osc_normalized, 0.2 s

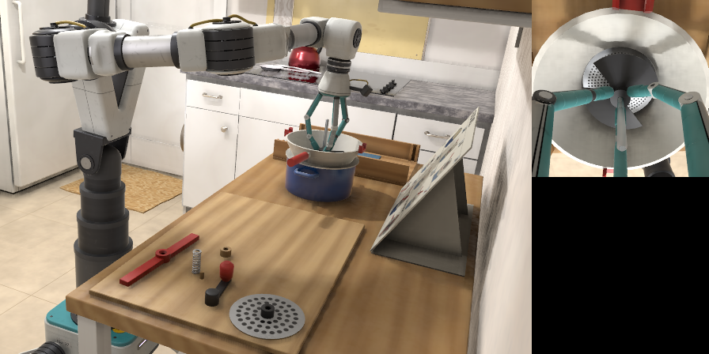R 572 167 119, -4 -1 -100, -54 -84 3, 21, tips 0 -16 198, 14 8 199, -15 9 199. Base. Camera 861 -1174 531, -29 89 -35, 94 34 8

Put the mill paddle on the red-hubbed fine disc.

[0.001, -0.003, -0.049, 0.000, 0.000, 0.000, 0.93, 0.000, 0.000, 0.000, 0.000, 0.000, 0.000, 0.000, 0.000, 0.000, 0.000, 0.000, 0.000]
